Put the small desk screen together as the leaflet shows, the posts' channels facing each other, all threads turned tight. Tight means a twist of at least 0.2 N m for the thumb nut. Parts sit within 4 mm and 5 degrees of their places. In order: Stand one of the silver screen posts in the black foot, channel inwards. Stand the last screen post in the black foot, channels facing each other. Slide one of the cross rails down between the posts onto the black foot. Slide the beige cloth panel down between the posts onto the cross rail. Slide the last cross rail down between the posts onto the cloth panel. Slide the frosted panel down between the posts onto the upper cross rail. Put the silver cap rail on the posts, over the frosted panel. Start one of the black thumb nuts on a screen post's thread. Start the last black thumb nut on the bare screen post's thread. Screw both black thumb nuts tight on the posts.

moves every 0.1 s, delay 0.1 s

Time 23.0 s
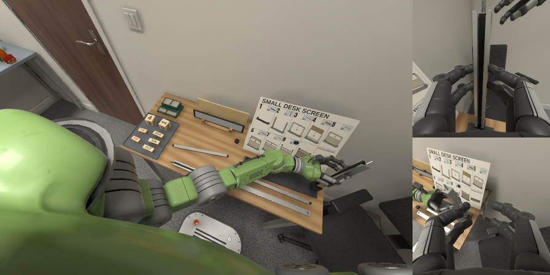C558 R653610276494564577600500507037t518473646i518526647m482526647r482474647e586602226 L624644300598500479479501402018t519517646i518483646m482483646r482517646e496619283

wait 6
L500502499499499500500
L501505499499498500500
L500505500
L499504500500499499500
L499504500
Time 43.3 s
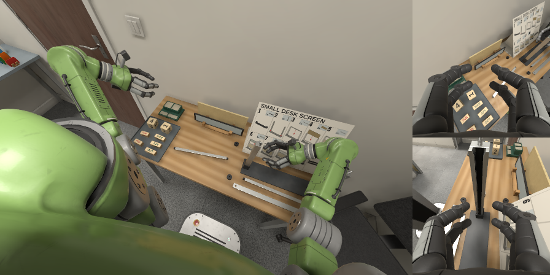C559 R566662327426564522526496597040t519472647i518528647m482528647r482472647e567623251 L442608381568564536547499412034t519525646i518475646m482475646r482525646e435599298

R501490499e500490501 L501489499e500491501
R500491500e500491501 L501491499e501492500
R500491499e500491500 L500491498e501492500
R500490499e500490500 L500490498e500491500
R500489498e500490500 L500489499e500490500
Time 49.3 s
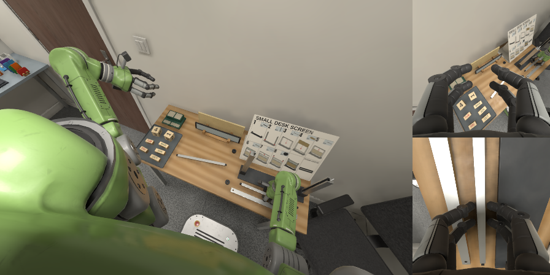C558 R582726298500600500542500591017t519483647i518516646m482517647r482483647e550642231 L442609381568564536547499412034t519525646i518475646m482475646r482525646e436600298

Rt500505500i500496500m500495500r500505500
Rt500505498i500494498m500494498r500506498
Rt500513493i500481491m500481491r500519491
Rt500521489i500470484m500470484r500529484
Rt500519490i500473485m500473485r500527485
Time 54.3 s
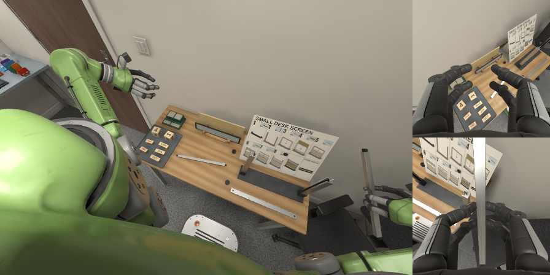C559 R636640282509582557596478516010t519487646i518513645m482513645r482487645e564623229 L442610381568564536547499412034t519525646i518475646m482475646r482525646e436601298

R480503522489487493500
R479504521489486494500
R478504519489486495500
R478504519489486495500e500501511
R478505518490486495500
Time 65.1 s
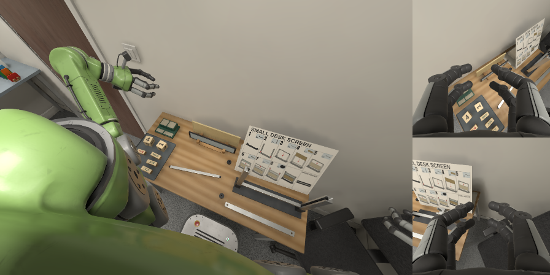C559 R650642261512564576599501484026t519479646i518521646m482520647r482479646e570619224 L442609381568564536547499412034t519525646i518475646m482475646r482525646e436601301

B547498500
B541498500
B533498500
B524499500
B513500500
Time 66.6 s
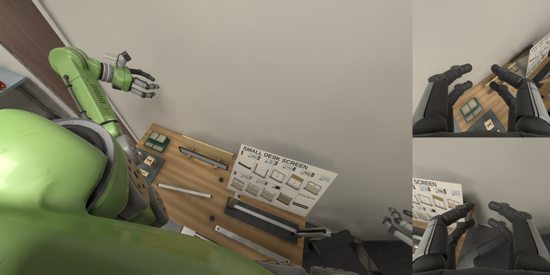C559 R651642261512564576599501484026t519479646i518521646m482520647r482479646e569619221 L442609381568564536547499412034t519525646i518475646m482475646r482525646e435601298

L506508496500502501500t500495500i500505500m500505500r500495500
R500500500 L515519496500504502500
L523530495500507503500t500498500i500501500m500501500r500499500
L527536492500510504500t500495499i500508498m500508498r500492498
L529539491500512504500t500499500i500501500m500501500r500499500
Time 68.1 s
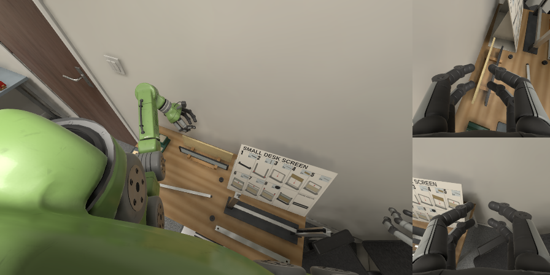C558 R651642262512564576599501484026t519479646i518521646m482520647r482479646e569620222 L482664369564576490483502402023t519520647i518480646m482480646r482520646e452622299

L529541491499514501500
L528540492500512501500
L525538492500509500500
L519532493500506500500
L512525495
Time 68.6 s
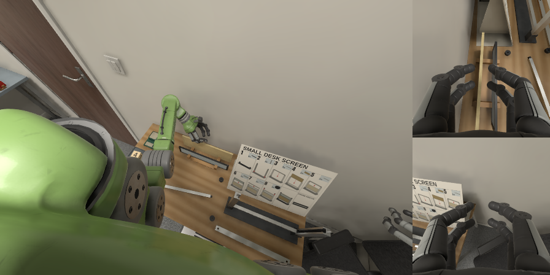C559 R650642262512564576599501484026t519479646i518521646m482520647r482479646e569619222 L497686364559576474461500408023t519520647i518480646m482480646r482520646e457627304

Re500499500 L505513497e502510499
Re500498500 L501503498501500500500e501508498
L499499499
hold
hold
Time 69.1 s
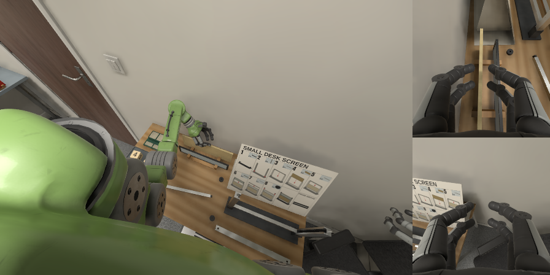C558 R651641262512564576599501484026t519479646i518521646m482520647r482479646e569618222 L500690363559577474459500409023t519520647i518480646m482480646r482520646e458629303

hold
L500499500
hold
L499499500
hold
hold
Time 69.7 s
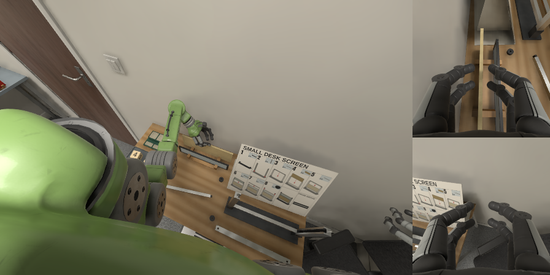C558 R651641262512564576599501484026t519479646i518521646m482520647r482479646e569618222 L500690363559577474459500409023t519520647i518480646m482480646r482520646e458629304

hold
L501505498
L503511498
L505517497
L506520496
L506519496
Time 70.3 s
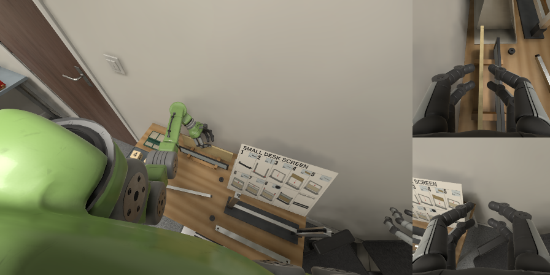C558 R651641262512564576599501484026t519479646i518521646m482520647r482479646e569618222 L502696363559577474459500409023t519520647i518480646m482480646r482520646e459630304

L505516497
L504512498
L503509498
L501504498
hold
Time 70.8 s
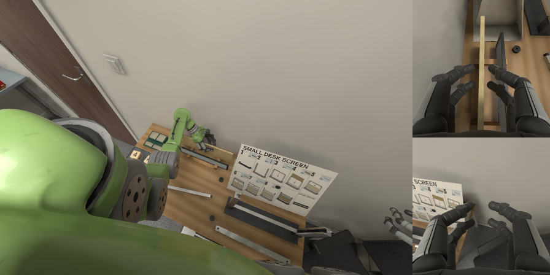C558 R650641262512564576599501484026t519479646i518521646m482520647r482479646e568618222 L504703361559577474459500409023t519520647i518480646m482480646r482520646e460632304

hold
Lt500496500i500502500m500502500r500498500
Lt500494500i500505500m500505500r500495500
Lt500494500
Lt500494500i500505500m500505500r500495500
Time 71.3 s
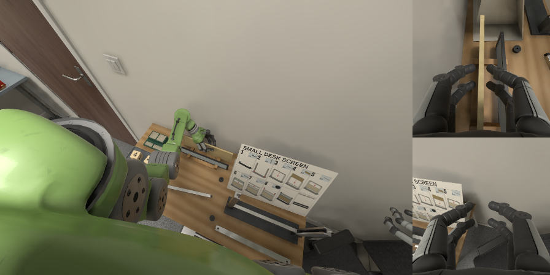C558 R651641262512564576599501484026t519479646i518521646m482520647r482479646e568618222 L504703361559577474459501409015t519514647i518484647m482484647r482516646e460632304

Lt500494500i500505500m500505500r500495500
Lt500494500i500505500m500505500r500495500
Lt500494500i500505500m500505500r500495500
Lt500499499i500500499m500501500r500495500
Lr500495500
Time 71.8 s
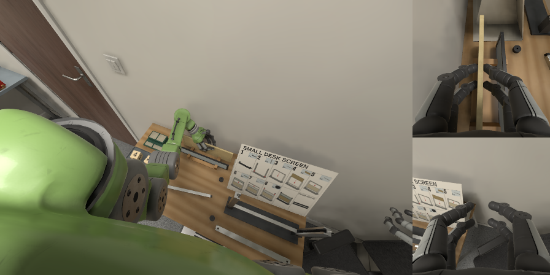C558 R651641262512564576599501484026t519479646i518521646m482520647r482479646e568618222 L504703361559577474459501409006t519509648i518487647m482488647r482510647e460632304

Lt500492497i500510497m500509497r500493497
Lt500482492i500524489m500523488r500480489
Lt500475486i500535480m500535479r500469480
Lt500474484i500537476m500537476r500467477
Li500537477m500536477r500468478
Lr500468479
hold
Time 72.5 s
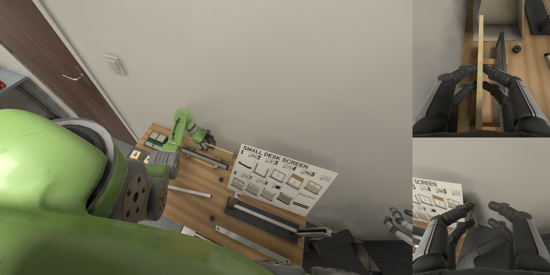C558 R650641262512564576599501484026t519479646i518521646m482520647r482479646e569618222 L504703361559577474459501409002t519507646i518489646m482489646r482508646e460632304

hold
L499487499
L499474500
L499461499
L499452499499500500500
L500447499
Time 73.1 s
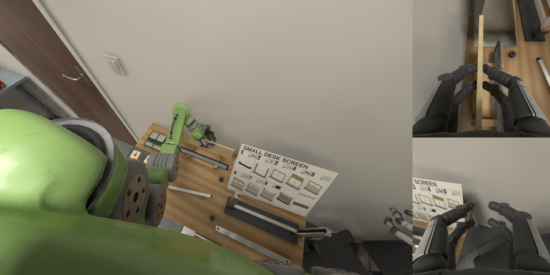C558 R650641261512564576599501484026t519479646i518521646m482520647r482479646e568618222 L504688361559577475460500408002t519507646i518489646m482489646r482508646e459629301

L500446500
L500446500e500484501
L500446500
L501446500
L503446500499500499500
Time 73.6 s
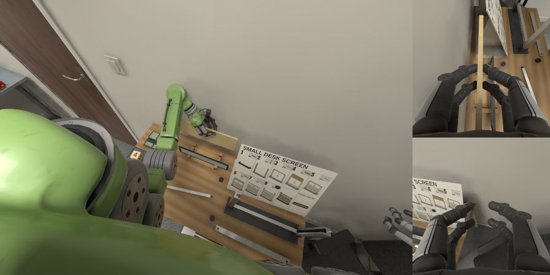C558 R651641262512564576599501484026t519479646i518521646m482520647r482479646e568618222 L504659361558577475460500408002t519507646i518489646m482489646r482508646e459619301

L508447499
L515451497
L527461490500500500500
Re500499500 L537473481e512496492
L541480474
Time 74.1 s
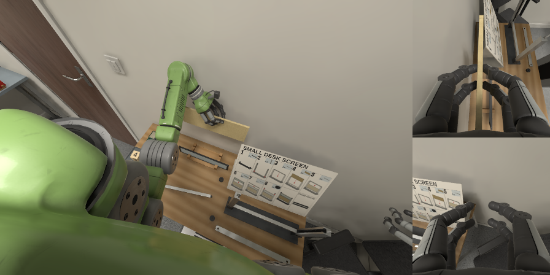C559 R651641262512564576599501484026t519479646i518521646m482520647r482479646e568618222 L519635356559577475460500408002t519507646i518489646m482489646r482508646e463609300

L541483471
L541484469
L540485469
L540485470499499499500
L540486470
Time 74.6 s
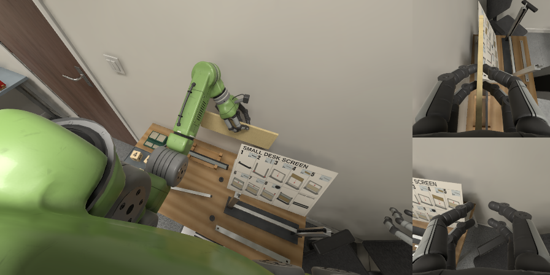C558 R650641262512564576599501484026t519479646i518521646m482520647r482479646e568618222 L539628341559577475461500408002t519507646i518489646m482489646r482508646e470609293

L540485470
L540486469
L540486469t500475486
L540487469
L539490470
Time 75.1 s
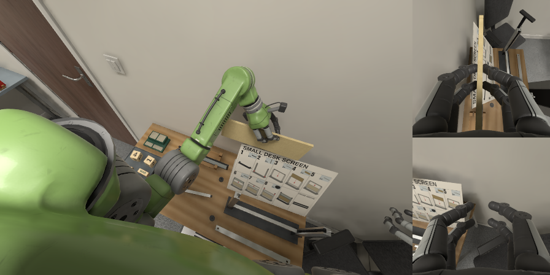C558 R650641262512564576599501484026t519479646i518521646m482520647r482479646e568618222 L562621324559577475461500408002t519507646i518489646m482489646r482508646e478607289

L537495472
L526505479
L514513488
L504511495
hold
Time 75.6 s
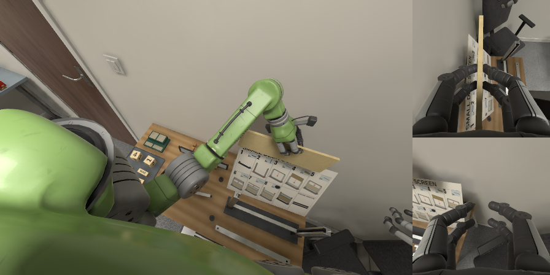C558 R650641262512564576599501484026t519479646i518521646m482520647r482479646e568618222 L574624315559577475461500408002t519507647i518489646m482489646r482508646e482609287

hold
hold
hold
hold
B497499500
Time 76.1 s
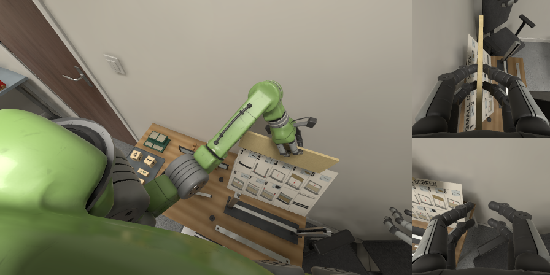C558 R650641262512564576599501484026t519479646i518521646m482520647r482479646e568618222 L575624315559576475461500408002t519507647i518489646m482489646r482508646e483609287

B487495500
B474490500
B461485500
B452481500
B446479500
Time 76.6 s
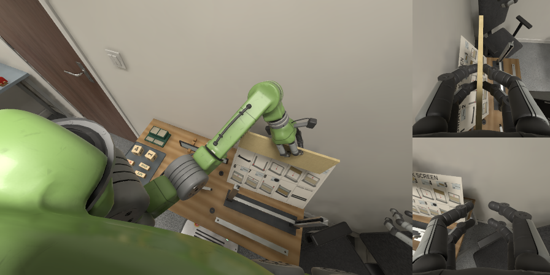C559 R650641260512564576599500484026t519479646i518521646m482520647r482479646e568617219 L574624313560576474461499408002t519507647i518489646m482489646r482508646e482609283

L500499497501499501500 B445479499
L500500502 B448480499
B454482500
B463486501
B476491500
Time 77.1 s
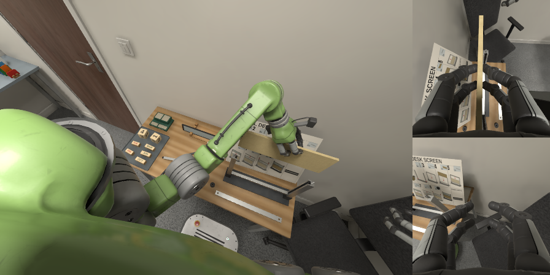C558 R650641263512564576599501484026t519479646i518521646m482520647r482479646e568618226 L574624316559577476462500408002t519507647i518489646m482489646r482508646e483609290

B489496500
hold
hold
hold
hold
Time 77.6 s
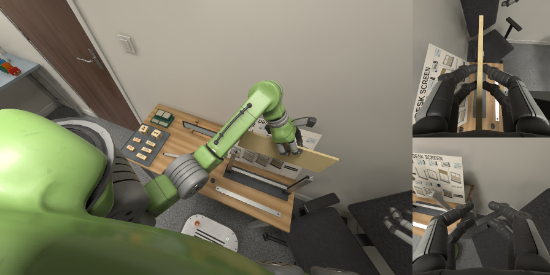C559 R650641262512564576599501484026t519479646i518521646m482520647r482479646e568618221 L574624314559577475462500408002t519507647i518489646m482489646r482508646e483609285

hold
hold
hold
hold
hold
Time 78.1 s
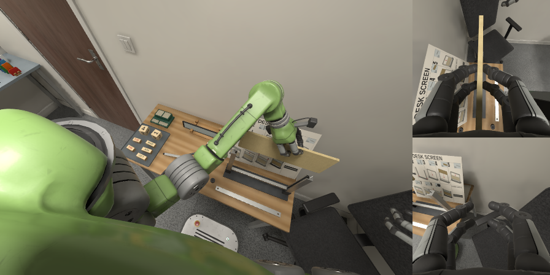C558 R650641262512564576599501484026t519479646i518521646m482520647r482479646e568618223 L574624315559577476462500408002t519507647i518489646m482489646r482508646e483609287

L498510502499500500500
L498520500
L498523499499501500500
L498519499
L498511499
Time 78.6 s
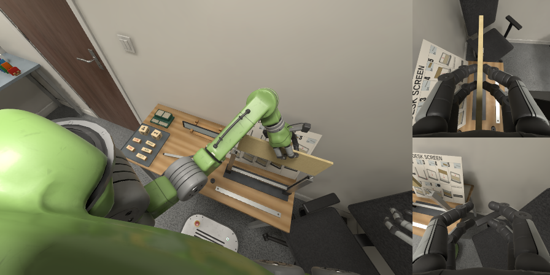C558 R650641262512564576599501484026t519479646i518521646m482520647r482479646e568618222 L574634315559576474461498408002t519507647i518489646m482489646r482508646e481613286

hold
hold
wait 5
L498499499
hold
L498499499
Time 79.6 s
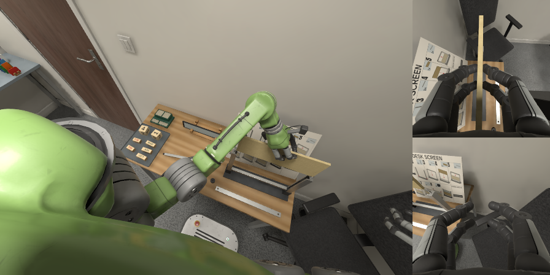C558 R650641262512564576599501484026t519479646i518521646m482520647r482479646e568618222 L574634315559576474461498408002t519507647i518489646m482489646r482508646e481613286

hold
L498499499
L498499499500500501500t499476486i500537476m500536476
L500501497503500503500
L502503496506500504500
L502505497506500504500
L501506498503500503500
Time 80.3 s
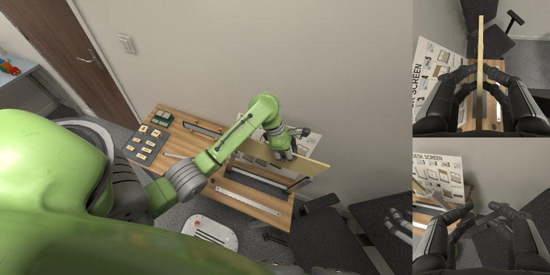C558 R650641262512564576599501484026t519479646i518521646m482520647r482479646e568618222 L575635314555580478461502408002t518507647i518489646m482489646r482508646e482613285

L500506498501500502500
L500506499501500502500
L501505498
L501504498500500499500
L499506499499500497500
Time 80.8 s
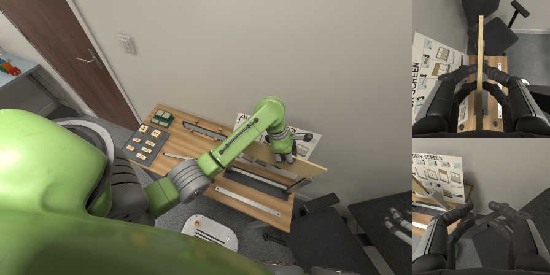C558 R650641262512564576599501484026t519479646i518521646m482520647r482479646e568618222 L576639313553582480461502408002t518507647i518489646m482489646r482508646e483614284

L496509500498500496500
L495508501498500496500
L495507501499500496500
L494510501499500497500
L494512501499500498500
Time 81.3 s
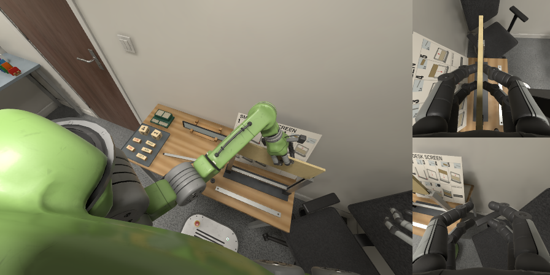C558 R650641262512564576599501484026t519479646i518521646m482520647r482479646e568618222 L575644314558578477461502408002t518507647i518489646m482489646r482508646e479618283

L496516500
L497521500500500499500
L498526500
L498531499
L498533499
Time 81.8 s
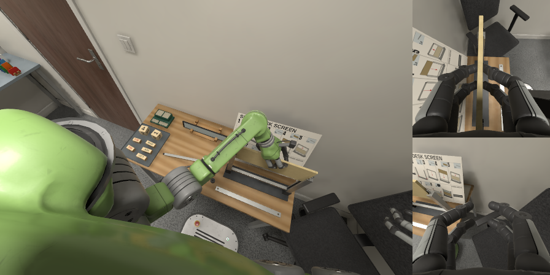C558 R650641262512564576599501484026t519479646i518521646m482520647r482479646e568618222 L574656314559577477461502408002t518507647i518489646m482489646r482508646e477623282

L498534499
L498533499
L498533499
L498534500
L498533500
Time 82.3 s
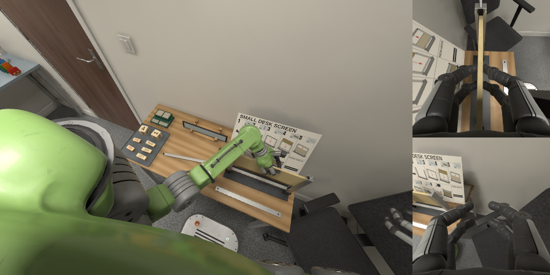C558 R650641262512564576599501484026t519479646i518521646m482520647r482479646e568618222 L574675314559577477461502408002t518507647i518489646m482489646r482508646e476628281

L498528499
L498523499
L498514499
L497508499
L498504499
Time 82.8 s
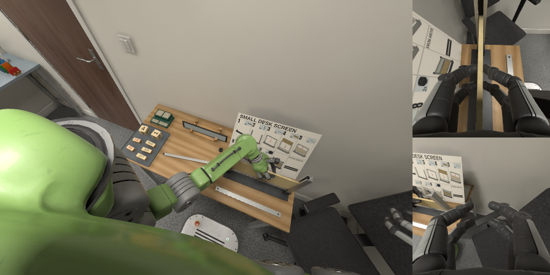C558 R650641262512564576599501484026t519479646i518521646m482520647r482479646e568618222 L574687314559577477461503408002t518507647i518489646m482489646r482508646e476630281

L498504499
hold
hold
R499499499
hold
Lt500482491i500529484m500529484r500475486
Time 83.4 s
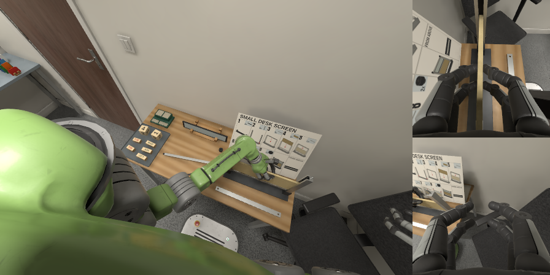C558 R650641262512564576599501484026t519479646i518521646m482520647r482479646e568618222 L574688314560577477461503408003t518507647i518489646m482489646r482508646e476631281

Lt500494497i500511496m500511496r500491496
L498500499t500501500i500499500m500499500r500501500
Lt500501500m500499500r500501500
Lt500501500i500498500m500498500r500501500
Lt500502500i500498500m500499500r500502500
L498498500t500507500i500495500m500495500r500505500
L496487500t500511499i500489499m500489499r500510500
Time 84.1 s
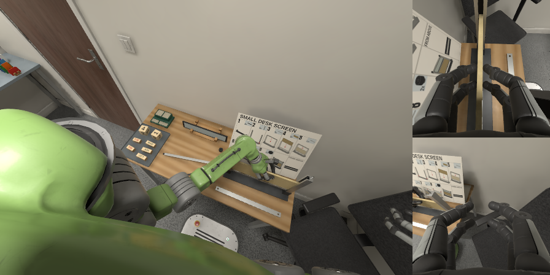C558 R650641262512564576599501484026t519479646i518521646m482520647r482479646e568618222 L573688314559577477461502408014t518513647i518484647m482484647r482513646e476630281

L495474501i500492499
L494461502500499502500i500496500m500495500
L493453505500499504500t500502500i500501500m500500501
L488459518501499505500
L480471533501499506500i500501500m500502500r500501500e507488516
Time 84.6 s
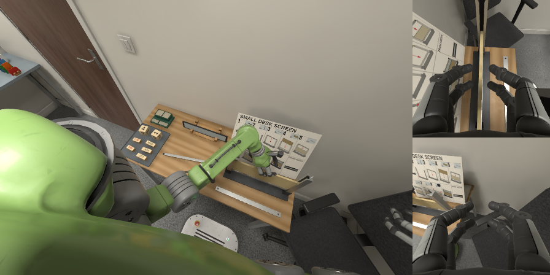C558 R650641262512564576599501484026t519479646i518521646m482520647r482479646e568618222 L570669318556580479462502407026t518521646i518478646m482478647r482520646e476625282

L475482542501499506500e507490521
L473489546501499506500t500502500i500498500m500499499r500503500
L472493546502499507500m500498500
L472496545502499508500
L469498543502498508500
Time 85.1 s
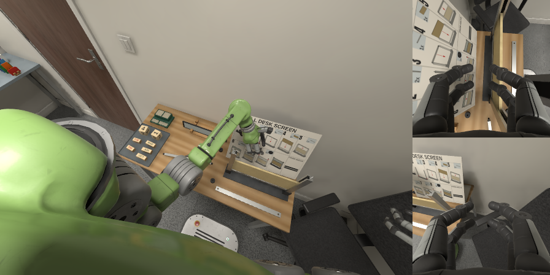C558 R650641261512564576599501484026t519479646i518521646m482520647r482479646e568618222 L554664345545587482465499406030t518523646i518477646m482477647r482523646e479619294

L466501541502498508500
L462506536503498508500
L458510529503498508500
L454516520503498509500
L453520512503497509500
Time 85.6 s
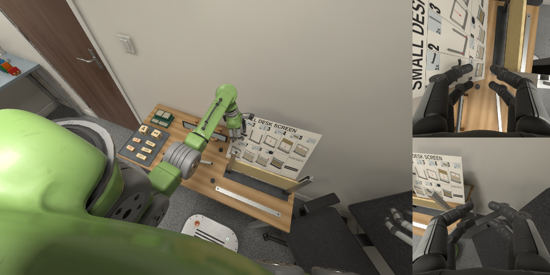C559 R650641261512564576599501484026t519479646i518521646m482520647r482479646e568618222 L535669361533593487468498405030t518523646i518477646m482477647r482523646e476616302

L453524503503498508500
Re500499500 L454525497502498508500e485517487
L454527494502498508500
L455528492503498508500
L455528491503498508500
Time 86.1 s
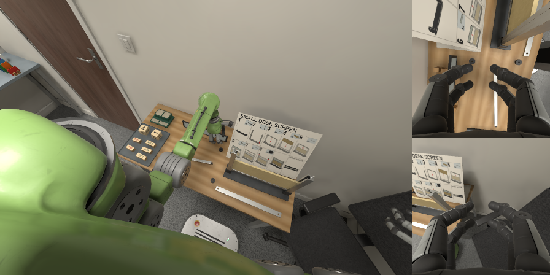C558 R650640261512564576599501484026t519479646i518521646m482520647r482479646e568617222 L509682361520598492472498404030t518523646i518477646m482477647r482523646e468624294

L455528491502498508500
L455528491502498507500
L455528491503498507500
L455529491503498507500
L456529492502498506500
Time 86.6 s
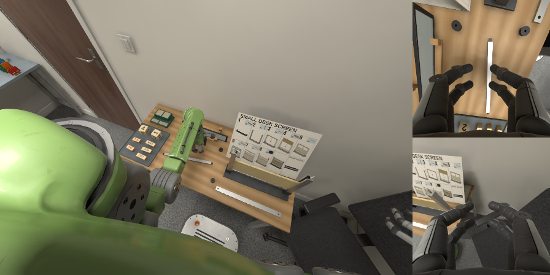C558 R651640262512564576599501484026t519479646i518521646m482520647r482479646e568617222 L485698357507600497476499403030t518523646i518477646m482477647r482523646e461631284

L458530492502499506500
L462531493502499505500
L473529495502499503500
L484525497501500502500
L493514498
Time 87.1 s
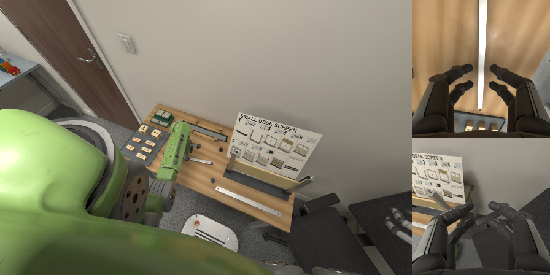C558 R651640262512564576599501484026t519479646i518521646m482520647r482479646e569617222 L467714354500600499478500403030t518523646i518477646m482477647r482523646e458635280

hold
hold
hold
L499500499
hold
hold
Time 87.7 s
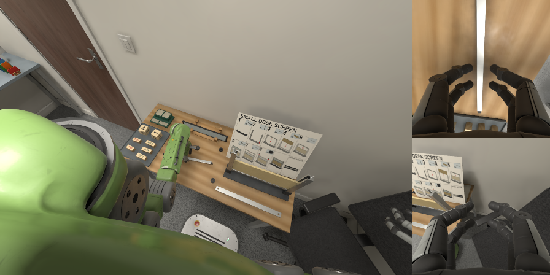C558 R651640262512564576599501484026t519479646i518521646m482520647r482479646e568617222 L467715354500600500477500403030t518523646i518477646m482477647r482523646e458636279

hold
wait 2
L501505500500499500500
L502511500
L501515500
L500516500501500500500
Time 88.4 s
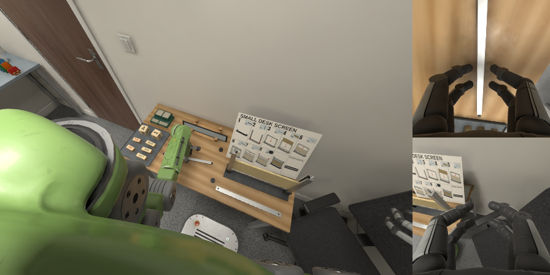C558 R651640262512564576599501484026t519479646i518521646m482520647r482479646e568617222 L468721354500600499478499402030t518523646i518477646m482477647r482523646e458636281

L500515499
L500511499
L499505499
hold
L499500499
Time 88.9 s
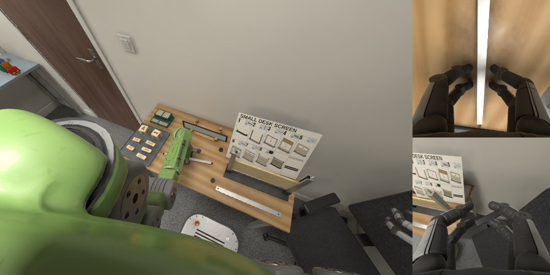C558 R651640262512564576599501484026t519479646i518521646m482520647r482479646e568617222 L468725354500600500478500402030t518523646i518477646m482477647r482523646e458637281

Lt500498500i500502500m500503500r500498500
Lt500492500i500508500m500509500r500492500
Lt500489500i500511500m500512500r500489500
Lt500498499i500503499m500504499r500497499
Lt500490496i500515494m500515494r500485494
Lt500482492i500525488m500526487r500475488
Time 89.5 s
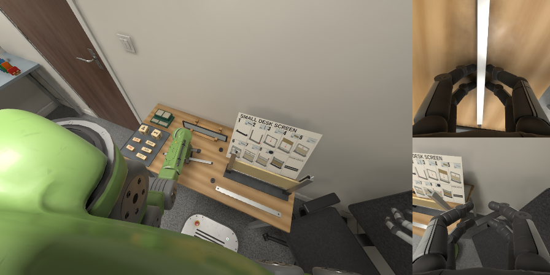C558 R651640262512564576599501484026t519479646i518521646m482520647r482479646e568617222 L468725354500600500478500402015t518516646i518484646m482485646r482516646e458637281

Lt500476489i500533482m500534481r500467482
Lt500478489r500468482
hold
Lt500478488
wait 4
L500500500
hold
